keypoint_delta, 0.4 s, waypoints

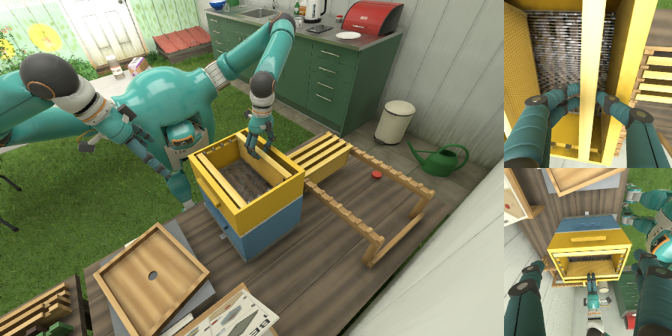R -267 343 412, 30 93 21, -57 0 82, 126, tips 0 -75 146, 12 74 146, -12 74 147. L -12 511 595, -8 99 -8, 81 11 58, 21, tips 0 19 145, 12 -18 146, -12 -18 146. Base. Camera 1528, -6 70 71, 100 8 0

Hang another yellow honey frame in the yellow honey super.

R500500500502500501499500499t500500500i500500501m500499500 L500500500507502505493499495t500504500i500495500m500495500 B500500500
